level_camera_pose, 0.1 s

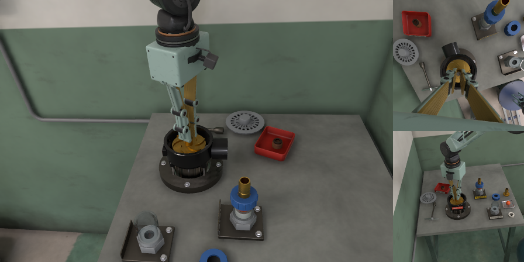R -53 490 635, 0 100 0, -56 0 -83, 12. Camera 1426, -4 61 79, 100 6 0
R487622409500600500444500417012

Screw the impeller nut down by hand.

R487622409500600500418500443000
